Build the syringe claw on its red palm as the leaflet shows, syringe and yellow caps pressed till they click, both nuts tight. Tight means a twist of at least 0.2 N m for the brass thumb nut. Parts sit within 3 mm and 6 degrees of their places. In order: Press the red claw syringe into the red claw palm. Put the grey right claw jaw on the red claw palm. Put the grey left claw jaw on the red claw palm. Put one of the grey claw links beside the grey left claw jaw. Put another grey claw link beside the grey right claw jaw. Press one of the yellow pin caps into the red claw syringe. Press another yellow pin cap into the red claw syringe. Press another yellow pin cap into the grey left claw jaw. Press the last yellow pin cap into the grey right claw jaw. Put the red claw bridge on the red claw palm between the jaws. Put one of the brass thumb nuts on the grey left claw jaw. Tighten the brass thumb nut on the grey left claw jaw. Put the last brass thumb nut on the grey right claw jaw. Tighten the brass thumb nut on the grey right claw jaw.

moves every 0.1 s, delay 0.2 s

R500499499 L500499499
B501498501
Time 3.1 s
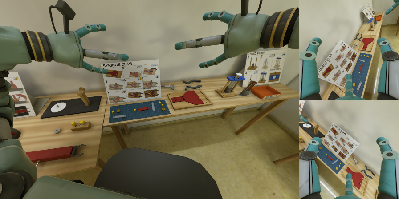C545 R535529333445536575582509556142t500418647i571541647m429541647e625546276 L463536334564533569575491435142t500582647i571459647m429459647e373563294

B505493504
B510486507
B515478511
B519472514
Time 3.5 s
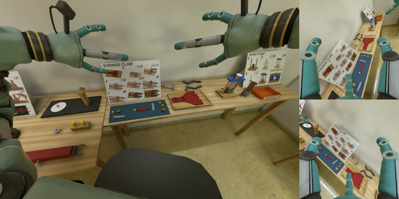C545 R535529334445536575582509556142t500418647i571541647m429541647e626546277 L463536334564532569575490435142t500582647i571459647m429459647e375563295

B524466518
R502499498 L502498498 B528460521
B532455524
B535451525
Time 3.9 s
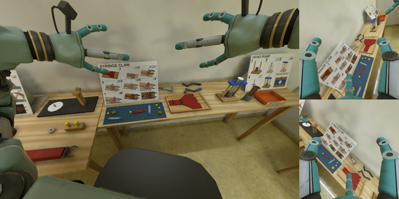C545 R536529334445536575582509556142t500418647i571541647m429541647e625546276 L463536334564533569575490435142t500582647i571459647m429459647e374563295

B537447527
B539444529
B541443530
B541442530
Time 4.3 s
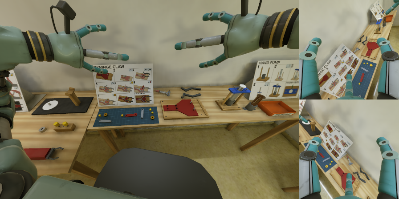C545 R535529334445536575582509556142t500418647i571541647m429541647e625546276 L463536334564533569575490435142t500582647i571459647m429459647e374563294

B541442530
B541443530
B539445529
B537448527
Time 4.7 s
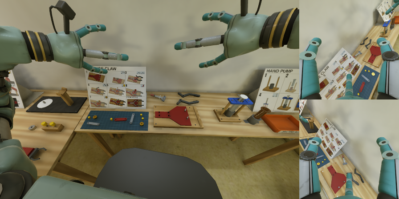C545 R535529334445536575582509556142t500418647i571541647m429541647e624546276 L463536334564533569575491435142t500582647i571459647m429459647e373563294

B534451525
B531455523
R498498498 B528461521
B524467517
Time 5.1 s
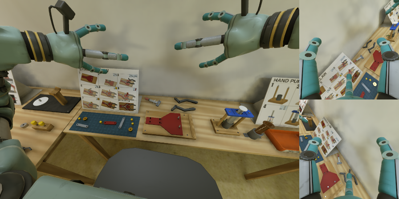C545 R535529333445536575582509556142t500418647i571541647m429541647e624546275 L463536333564533569575491435142t500582647i571459647m429459647e372563293

L497499499 B519472514
B515479511
B510486508
B504493503
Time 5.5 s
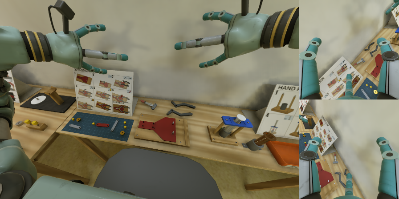C545 R535529333445536575582509556142t500418647i571541647m429541647e624545275 L463536333564533569575491435142t500582647i571459647m429459647e372563293

hold
hold
hold
hold
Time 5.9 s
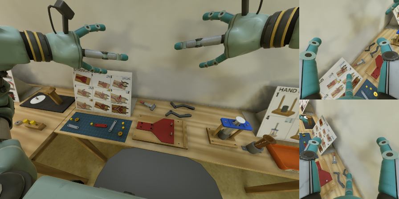C545 R535529333445536575582509556142t500418647i571541647m429541647e625545276 L463536333564533569575491435142t500582647i571459647m429459647e373563294

hold
hold
hold
hold
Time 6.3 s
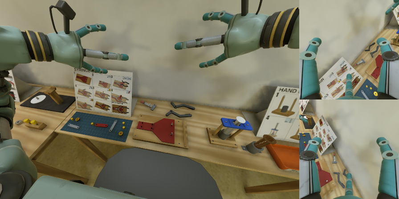C545 R535529334445536575582509556142t500418647i571541647m429541647e625546275 L463536334564533569575490435142t500582647i571459647m429459647e373563294

hold
hold
hold
hold
hold
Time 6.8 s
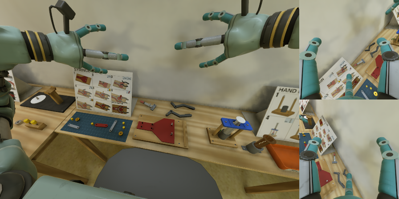C545 R535529333445536575582509556142t500418647i571541647m429541647e625546276 L463536334564533569575490435142t500582647i571459647m429459647e373563294

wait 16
R512513500497501496500t500506500i495497500m505497500 Lt500494500i495503500m505503500
R524527501494502491500t500512500i490494500m510494500 Lt500488500i489506500m511506500
R535539503491503488500t500511500i490494500m510494500 Lt500488500i490506500m510506500
R538543503490504486500t500509499i491495499m509495499 Lt500491500i491505500m509505500
R540546504489504485500t500506500i491495500m509495500 Lt500494500i490506500m510506500
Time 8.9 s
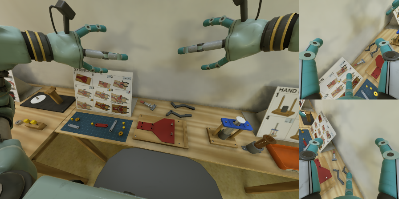C545 R541536334449543574584506554130t500427647i563537647m437537647e628547271 L463536333564533569575490435130t500573647i563463647m437463647e374563294

R540547504489504485500t500505500i490495500m510495500 Lt500495500i490506500m510506500
R540547504489504485500t500506500i490494500m510494500 Lt500495500i491506500m509506500
R539547504489504485500t500507500i490494500m510494500 Lt500494500i490506500m510506500
R539547504489504485500t500508500i490494500m510494500 Lt500493500i490506500m510506500
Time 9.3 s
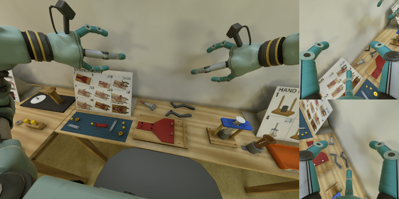C545 R556554336462562569587497550108t500435647i552530647m448530647e633550264 L463536334564533569575490435107t500565647i552470647m448470647e373563294

R539547504489505485500t500508500i490494499m510494499 Lt500492500i490505500m510505500
R539547504490505485500t500508500i490494496m510494496 Lt500491499i490506495m510506495
R539546504490505485500t500508500i490494491m510494491 Lt500491500i490506491m510506491
R539546504490504485500t500509500i488493487m512493487 Lt500491500i489506488m511506488
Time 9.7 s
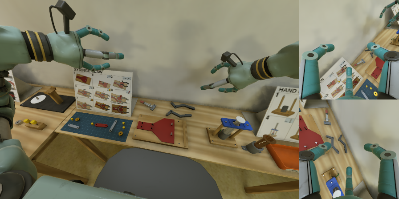C545 R571573338480577561587486546083t500445647i540523646m460523646e635552260 L463536334564533569575490435084t500556647i541477647m459477647e373563294

R539546504490504485500t500511497i490494490m510494490 Lt500489496i490505490m510505490
R537545504490504485500t500512492i496498494m503498494 Lt500488492i496502494m504502494
R534542504491504486500t500512489i497498498m503498498 Lt500488489i497502497m503502497
R528534503493503488500t500511489i498499499 Lt500488490
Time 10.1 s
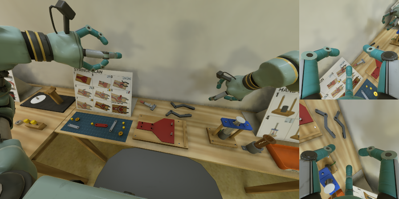C545 R587592340499586551586475544054t500457645i527515634m473515634e635555260 L463536334564533569575490435055t500543645i527484634m473484634e373563294

R522527502495503491500t500509496i496498499m504498499 Lt500489496i493504497m507504497
R515517501497502494500t500507500i488493494m512493494 Lt500503502i499501500m501501500
R509510500498501496500t500497502i499500500m501500500 Lt500502499
R504503499t500499497i502501501 Lt500501497
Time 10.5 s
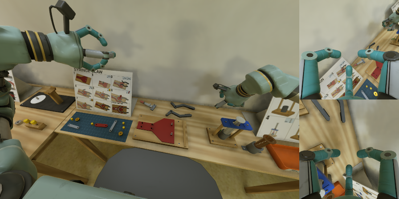C545 R598605341513590543584467544040t500470635i524514632m476514632e634557262 L463536333564533569575490435039t500529635i523487631m477487631e373563294

Rt500500497 Lt500496497
R500499499t500503497 Lt500494498i491505496m509505496
Rt500504498i492495496m508495496 Lt500499499i500499500m500499500
Rt500500499i501501500m499500500
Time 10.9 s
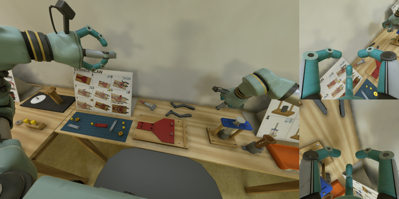C545 R600607341516590541583465544039t500470633i523513632m477514632e634557262 L463536333564533569575491435042t500530633i525486632m475486632e373563294

Rt500500501i502501501 Lt500501500
Rt500499501
R500497498 L500498497
hold
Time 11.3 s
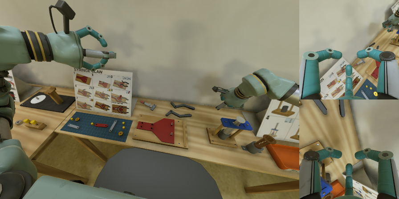C545 R600607342516590541583465544038t500472633i523513632m477513632e634557262 L463536333564533569575490435041t500529632i524486632m476486632e373563294

hold
hold
hold
hold
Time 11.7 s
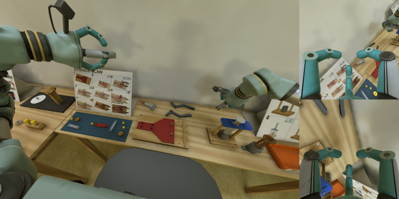C545 R600607341516590541583465544040t500472633i524514632m476514632e634557262 L463536333564533569575490435041t500529633i525485632m475485632e373563294

L502500500498500499500
L505504501494499497500
L509509503490498496500e506500508
L513514504485496494500e508497510
L516518505481495493500e510496512
L520522506477493492500e512495515
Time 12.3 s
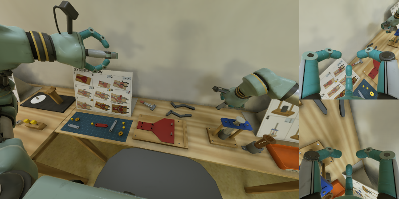C545 R600606341516590541583465544040t500472633i524514632m476514632e634557262 L465538334565536567576482437041t500529633i525485632m475485632e375562297

L522526506474491491500e515493516
L524530506472489492500e517492518
L524533505471487493500e520491519
L524536504470484494500e520489520
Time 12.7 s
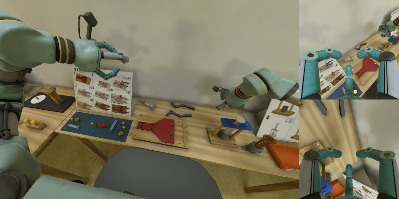C545 R600606341516590541583465544040t500472633i524514632m476514632e634557262 L473548337563549560577456455041t500529633i525485632m475485632e380560302

Re498500502 L522538502470480495500e521488518
L519540502471478497500e523487518
L516540501473476499500e522485517
L512540501475474500500e522483515
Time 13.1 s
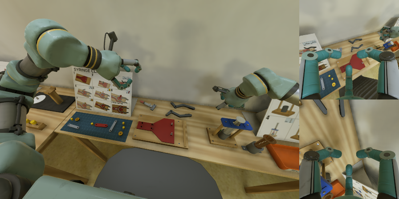C545 R600607341516590541583465544040t500472633i524514632m476514632e634557262 L482563338555566550579439494041t500529633i525485632m475485632e388555309

L507538501478473501500e521484513
L502535501481473503500e520485512
L499531501485474504500e518483510
L496528501488475504500e519486509
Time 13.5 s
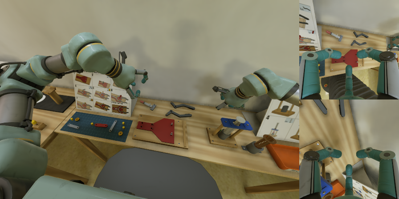C545 R600607341516590541583465544040t500472633i524514632m476514632e634557261 L486579339539582542573444539041t500529633i525485632m475485632e396549314

L494523502491477504500e515487507
R499498499 L493519502494480503500e513488505
L493514502496484503500e510491504
L494510501498488502500e508494503
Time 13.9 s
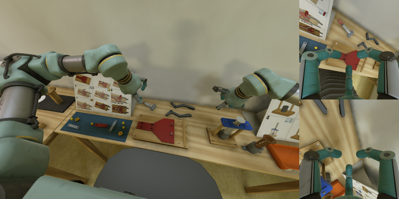C545 R600607341516590541583465544040t500472633i524514632m476514632e634557261 L484590340522590539558456569041t500529633i525485632m475485632e401543317

L496505500499493502500e506498503
Le502497501
hold
L499499499500500500500
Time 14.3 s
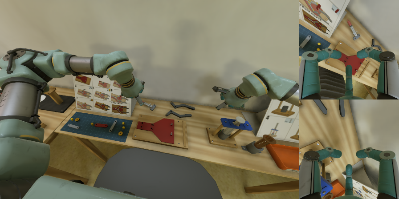C545 R599607341516590541583465544040t500472633i524514632m476514632e634557261 L482594341514591539549460577041t500529633i525485632m475485632e404542318

hold
hold
L505511510498500501500
L511525522496499503500
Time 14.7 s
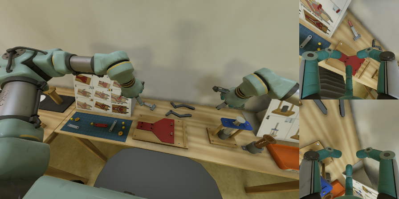C545 R599606341516590541583465544040t500472633i524514632m476514632e634557261 L482594341513591539549460578041t500529633i525485632m475485632e403541318

L516537532494499505500
L518541536494499506500
L519542538494500505500
L518541537495500505500
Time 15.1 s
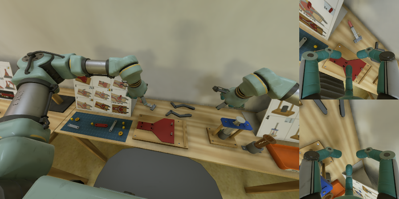C545 R599607341516590541583465544040t500472633i524514632m476514632e634557262 L487607351508594532550468581041t500529633i525485632m475485632e413547323

L516540535495500505500
L513538533495499504500
L505536529495499503500
L497533524495500501500
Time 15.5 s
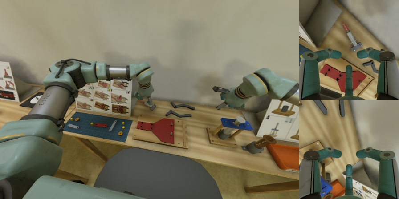C545 R599606341516590541583465544040t500472633i524514632m476514632e634557261 L493623365501597524551479583041t500529633i525485632m475485632e426556327

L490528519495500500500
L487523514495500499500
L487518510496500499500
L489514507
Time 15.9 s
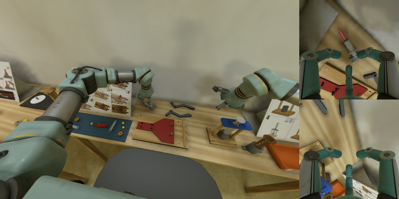C545 R599607341516590541583465544040t500472633i524514632m476514632e634556261 L491634373500599517551486585041t500529633i525485632m475485632e430563328

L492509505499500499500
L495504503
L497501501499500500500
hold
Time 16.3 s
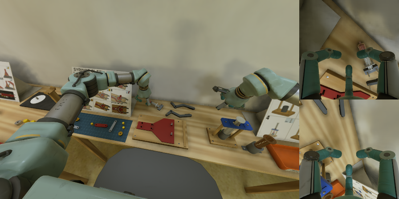C545 R599606341516590541583465544040t500472633i524514632m476514632e634556261 L488639376501599514551487585041t500529633i525485632m475485632e430566328

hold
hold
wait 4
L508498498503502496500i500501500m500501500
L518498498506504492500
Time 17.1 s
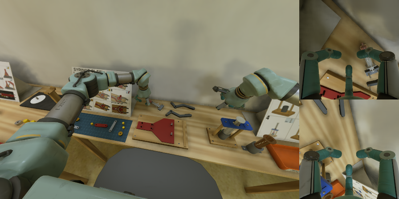C545 R599607341516590541583465544040t500472633i524514632m476514632e634557261 L487639376501599513551488585041t500529633i525485632m475485632e430566328

L523498497508506490500
L523498497508506491500
L520499497507505492500
L516499498505503494500
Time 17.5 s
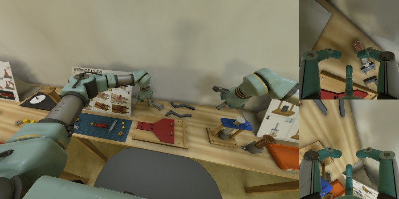C545 R599606341516590541583465544040t500472633i524514632m476514632e634557261 L495639376511597521554477581041t500529633i525486632m475486632e429569327

L510499499503502495500
L505499499502501497500
L501499499
hold
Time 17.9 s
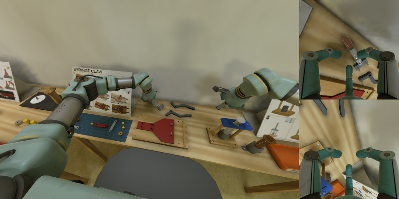C545 R599607341516590541583465544040t500472633i524514632m476514632e634557261 L501639376519595526555468577041t500529633i525486632m475486632e428571327

hold
L502505501500501500500
L505512503
L506517504
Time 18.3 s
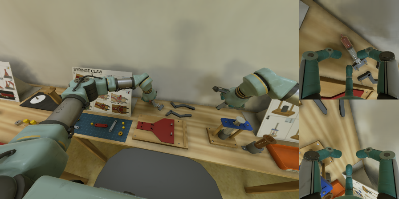C545 R599606341516590541583465544040t500472633i524514632m476514632e634557261 L501639376519594526555467576041t500529633i525486632m475486632e429572327

L505516504
L503513503
L501510502
L500507501
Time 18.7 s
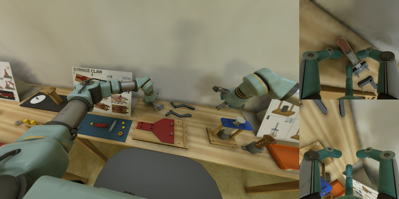C545 R599607341516590541583465544040t500472633i524514632m476514632e634556261 L503646378519595526556468576041t500529633i525486632m475486632e432576326

L500504500
hold
hold
hold
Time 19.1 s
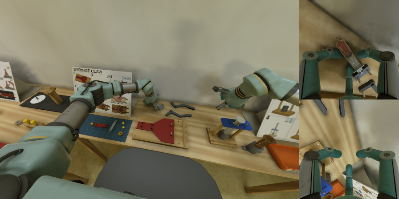C545 R599606341516590541583465544040t500472633i524514632m476514632e634557261 L504648378519595526556467576041t500529633i525486632m475486632e434577326

Lt500495500i496502500m504502500
hold
Lt500495500i496502500m504502500
Lt500497500i496502500m504502500
Lt500497500i496502500m504502500
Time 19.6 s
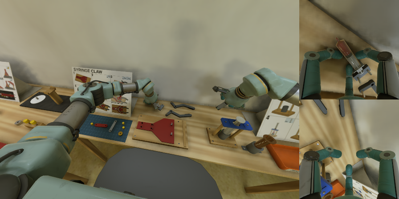C545 R599607341516590541583465544040t500472633i524514632m476514632e634557261 L504648378519595526556467576033t500524632i521488632m479488632e434577326

Lt500497500i496502500m504502500
Lt500502500i496502500m504502500
L499499499i496503500m504503500
Li496503500m504503500
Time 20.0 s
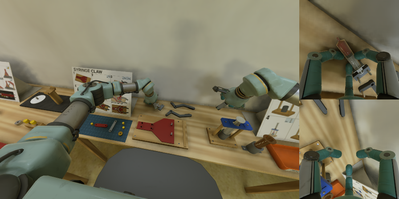C545 R599606341516590541583465544040t500472633i524514632m476514632e634557261 L504648378519595526556467576026t500522633i518489633m482489633e433577326

Li496503500m504503500
Li496503500m505503500
Li495503500
L499499499i495503500m505503500
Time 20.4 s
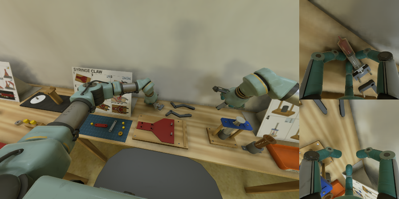C545 R599607341516590541583465544040t500472633i524514632m476514632e634557261 L504648378519595526556467576022t500525633i513492633m486492633e434577326

Li495503499m505503499
Li500500499m505504499
Lm505504499
Lm505504499
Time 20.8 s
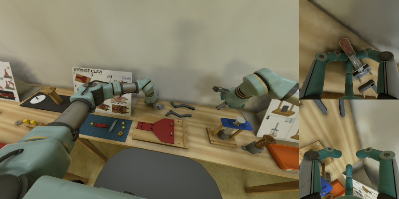C545 R599607341516590541583465544040t500472633i524514632m476514632e634557261 L504648378519595526556467576017t500527633i510494633m491494634e434577326

Lt500495499i498501499m502502498
Lt500493498i495503498m504504496
Lt500491496i493505495m506505493
Lt500491496i493505495m508506493
hold
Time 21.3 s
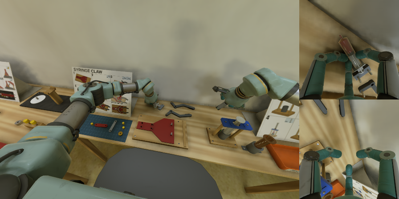C545 R599607341516590541583465544040t500472633i524514632m476514632e634557261 L504648378519595526556467576014t500525633i508494632m493494634e434577326

L499499499m506507494
Li495506496m505507495
hold
L499497499
L498488497
L496478493
